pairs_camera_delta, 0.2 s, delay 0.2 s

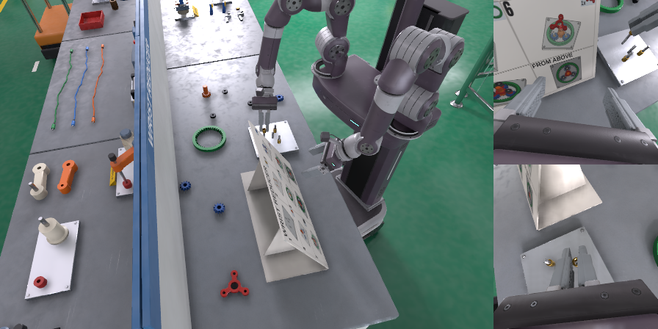R 67 -138 1260, -1 99 12, -100 -2 7, 13. L 215 -7 1106, -63 27 73, 34 -74 58, 94. Base. Camera 974, -4 -63 -77

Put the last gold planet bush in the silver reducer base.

R: position x=+0 y=+7 z=+8 grip=-13 | L: position x=+0 y=+0 z=+0 rotation rx=+0.0 ry=+0.0 rz=+0.0 | base forward=+0 left=+0 turn_left=+0.0
